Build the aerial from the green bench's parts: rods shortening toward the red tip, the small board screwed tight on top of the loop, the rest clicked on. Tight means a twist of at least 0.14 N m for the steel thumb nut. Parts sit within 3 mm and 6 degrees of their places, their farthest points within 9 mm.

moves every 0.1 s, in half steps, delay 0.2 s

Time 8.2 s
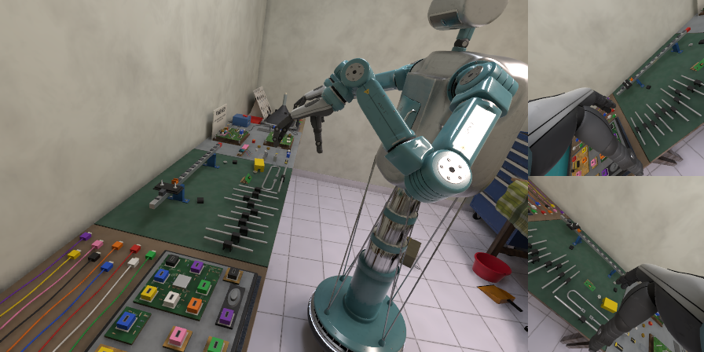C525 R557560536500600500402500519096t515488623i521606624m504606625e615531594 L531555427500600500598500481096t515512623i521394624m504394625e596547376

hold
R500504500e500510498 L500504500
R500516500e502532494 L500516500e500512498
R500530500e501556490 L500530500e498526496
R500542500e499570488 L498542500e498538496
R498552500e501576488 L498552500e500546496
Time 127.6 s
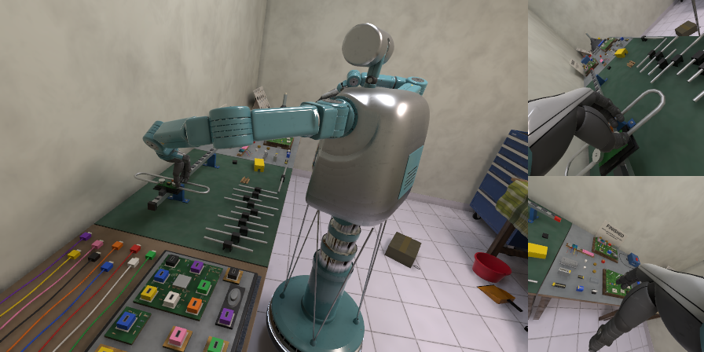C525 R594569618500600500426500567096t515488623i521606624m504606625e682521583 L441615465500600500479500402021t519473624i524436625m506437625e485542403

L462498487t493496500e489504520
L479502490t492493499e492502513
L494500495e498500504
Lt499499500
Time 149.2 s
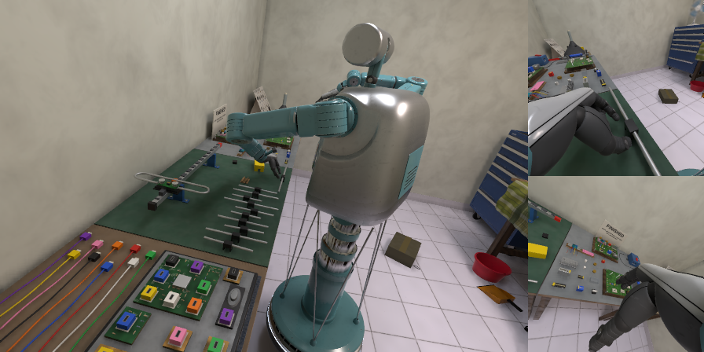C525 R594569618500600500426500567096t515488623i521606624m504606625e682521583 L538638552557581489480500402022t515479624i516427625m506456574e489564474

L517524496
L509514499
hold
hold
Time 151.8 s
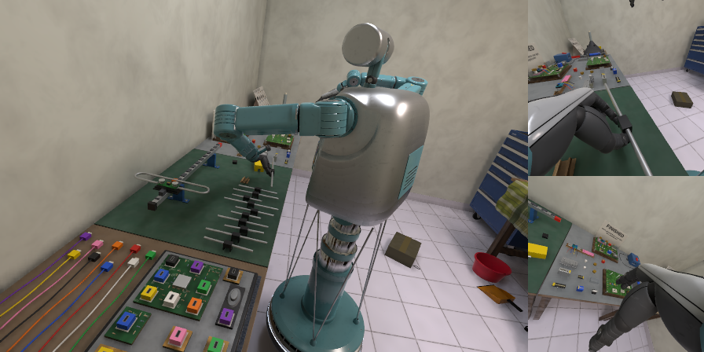C525 R593569618500600500426500567096t515488623i521606624m504606625e682521583 L522629537559581501501500400012t515473624i515436626m507455565e477551451

L422464420500470500500t502483495i503517494m500500499
L422464420499470498500t502481495i503519494
L424464419499468498500t501484496i502516495
L425466421500468500500t502481495i503518494
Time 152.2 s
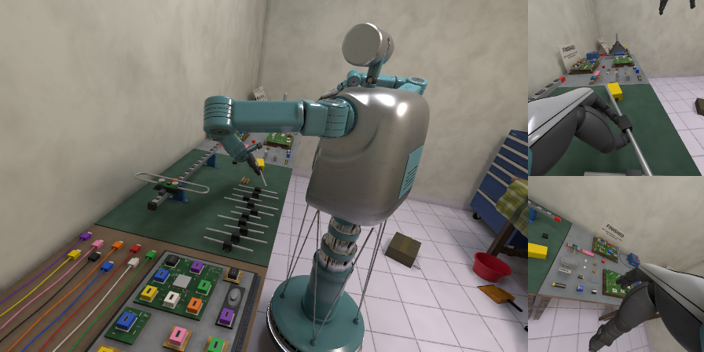C525 R594569618500600500426500567096t515488623i521606624m504606625e682521583 L508623523557581513521501402012t515473624i515437625m507455563e476545434

L423464422500470500500t501484496i503516495e537492389
L423464422500470500500t501481494i503519493e547506392
L423466417499468498500t501487497i502513496
L424464419500468500500
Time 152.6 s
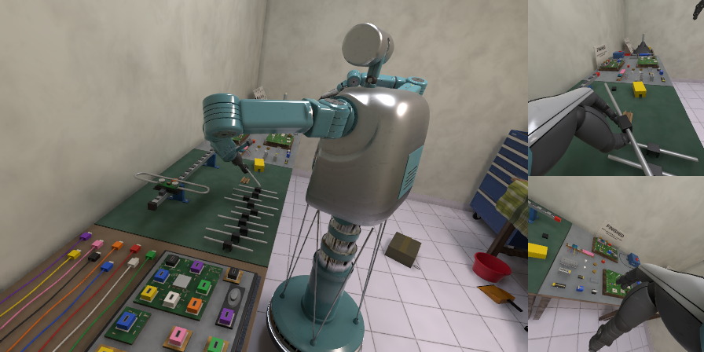C525 R594569618500600500426500567096t515488623i521606624m504606625e682521583 L492615507553581526543501410012t516472624i516436626m507455562e481540411

L423464422500470500500t501485496i502515495
L423466422500470500500t501486496i501513496
L422468420500468500500
L422474420500468500500i502513496
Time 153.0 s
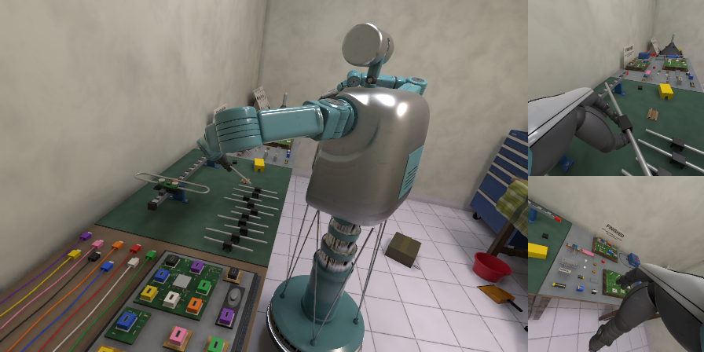C525 R594569618500600500426500567096t515488623i521606624m504606625e682521583 L473607489545581538564501423012t515473624i515436626m507455562e495541389

L421480418500468500500
L421492418500468500500
L423506417497466500500
L421518418498466501500t501485496i502515495
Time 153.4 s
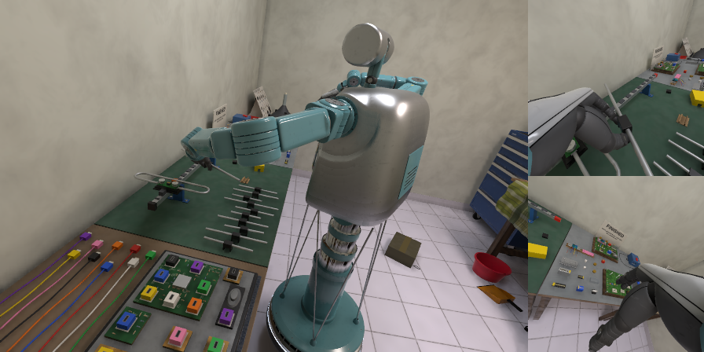C525 R594569618500600500426500567096t515488623i521606624m504606625e682521583 L457602472535580548580501440012t515473624i515436626m507455562e504542381

L422528420500468500500t501487497i502513496e508508497
L425536421500468500500e501510502
L429540425500470500500e493508507
L438540439498474501500t502483495i503516495e485504513
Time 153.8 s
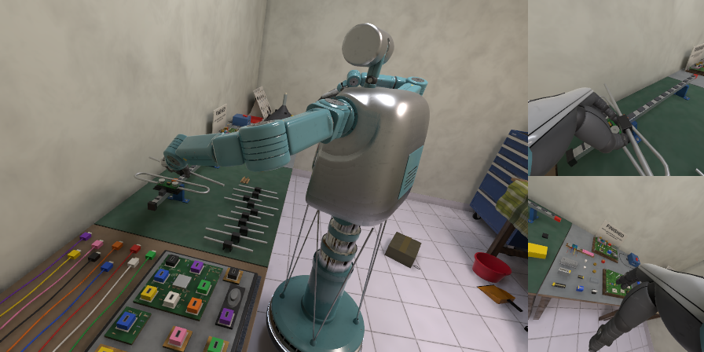C525 R594569618500600500426500567096t515488623i521606624m504606625e682521583 L440606455523580555592500461012t515473624i515436626m507455562e506543380

L451542458498478501500t502480494i503519494
L473540485498486501500t502478493i503521492
L490536507t502480494i503520493
L498522511500498500500t501487497i502513496
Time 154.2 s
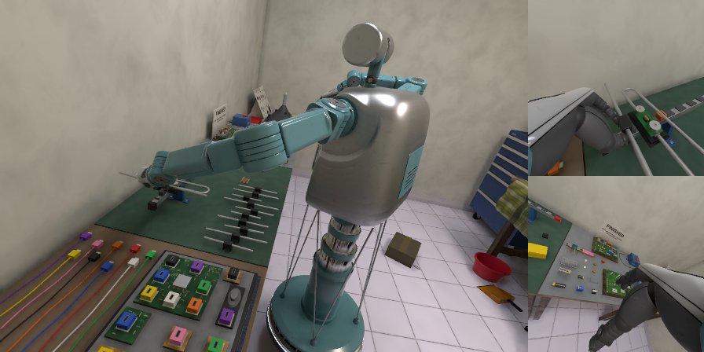C525 R594569618500600500426500567096t515488623i521606624m504606625e682521583 L429613445514581558597500476012t516472624i515436626m507455562e503544382

hold
hold
hold
hold
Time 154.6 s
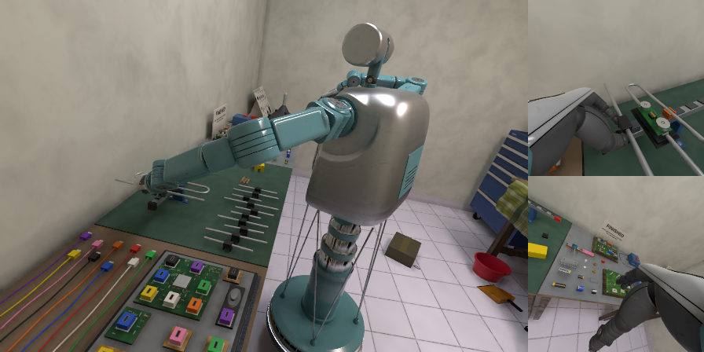C525 R594569618500600500426500567096t515488623i521606624m504606625e682521583 L428618446512581558598500479012t515473624i515436626m507455562e500544384

L503510500
L502518499502498499500
L499514498
L500506500500500500500
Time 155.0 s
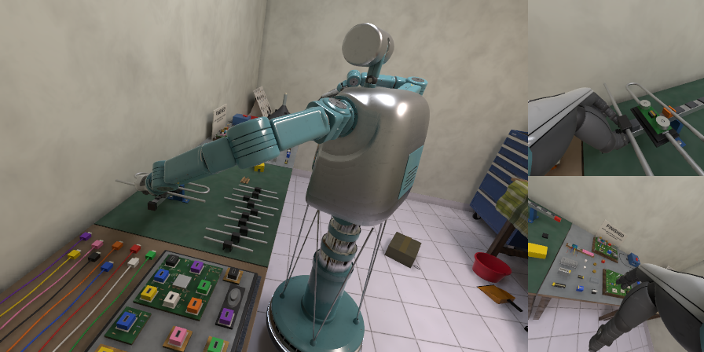C525 R594569618500600500426500567096t515488623i521606624m504606625e682521583 L428620446512580558598500479012t516473624i515436626m507455562e499544385

hold
L502502499
hold
hold
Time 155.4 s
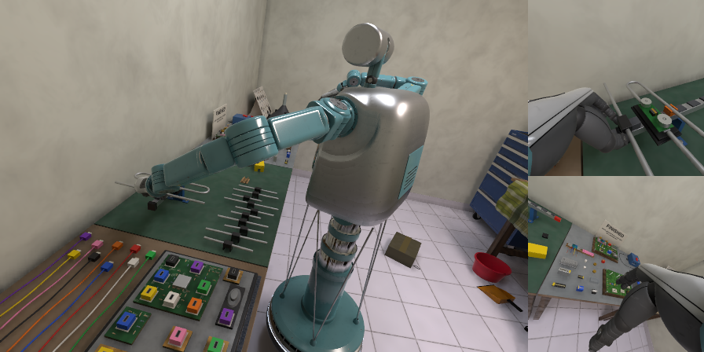C525 R594569618500600500426500567096t515488623i521606624m504606625e682521583 L428621446512580558598500479012t516473624i515436626m507455562e499544386

L504482502t502482495i503517495
L507462503t502479493i503520493
L513436508t502482494i503517494
L521420512t503478493i504522492
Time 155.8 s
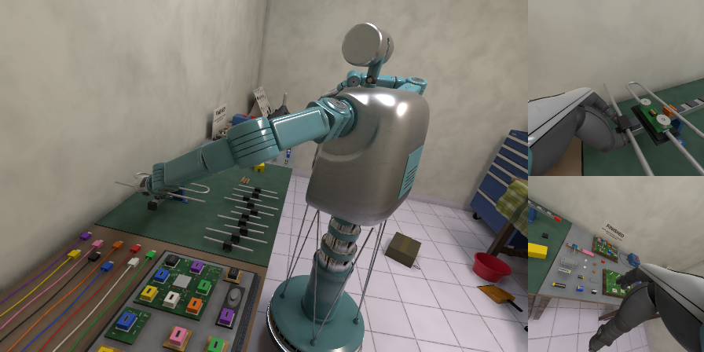C525 R593569618500600500426500567096t515488623i521606624m504606625e682521583 L428617446512580558598500479012t516472624i515436626m507455562e501544383

L525406512t502482494i503519493
L526398513t502479493i504522492
L529394514t502476492i504524491
L529394514t502473490i504526489
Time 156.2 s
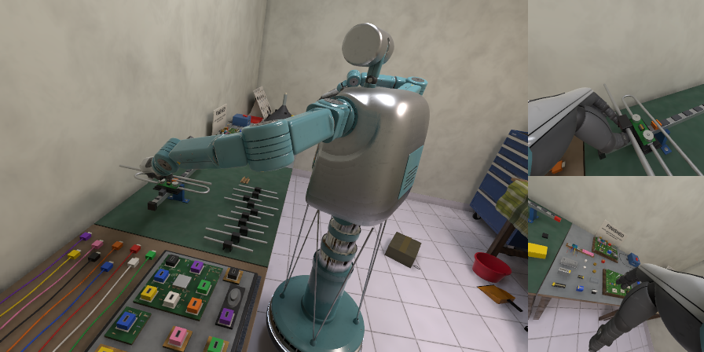C525 R594569618500600500426500567096t515488623i521606624m504606625e682521583 L433599448512581558598500479012t516472624i515436625m507455562e509540377

L527398515t502472489i504528488e527498483
L526406513t503472490e519504489
L521424512t507474490i495528487
L516448509
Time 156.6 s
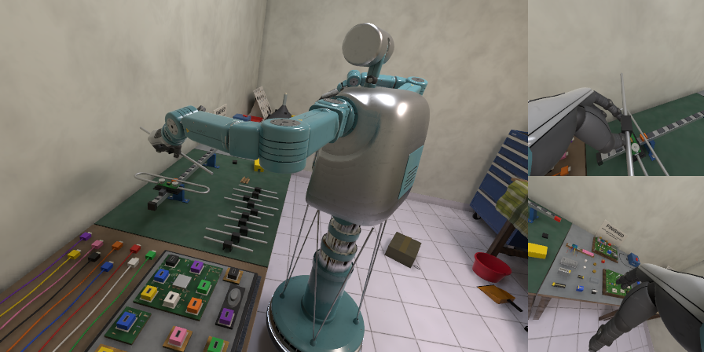C525 R594569618500600500426500567096t515488623i521606624m504606625e682520583 L439578451512581558598500480010t512471623i520436626m507455562e515539373

L508472504t508474491i501527489
Lt507481494i500519493
Lt506487497i497513496
Li496514496
